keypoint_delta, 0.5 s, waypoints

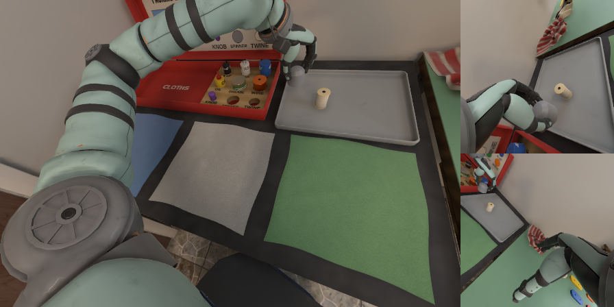R 354 112 51, 0 100 0, 34 0 94, 81, tips 13 -10 103, 18 89 104, 3 90 105. L 105 278 390, 1 100 1, -88 1 -48, 31, tips 13 -16 104, 18 -59 105, 4 -59 106. Base. Head 38 42. Camera 384, -17 83 54, 98 20 0

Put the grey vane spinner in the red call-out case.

R500500500 L415500519511500507485501493t501483496i499512497m500507497 E501499
